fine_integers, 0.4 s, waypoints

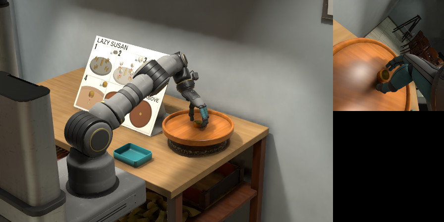R 570 24 81, 0 0 -100, -24 -97 0, 50, tips 13 8 105, 20 72 106, 5 70 105. Base. Camera -805 -1039 917, 68 60 -42, 65 -76 -1
56982,2395,8082,31184,-3760,-71,5031,1287,787,10456,1973,7168,10567,540,6988,10529,0,0,0

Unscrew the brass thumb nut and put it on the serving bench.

57007,2354,7478,31167,-3880,60,2700,1315,1920,10340,1971,6464,10538,539,6380,10446,10,-16,3
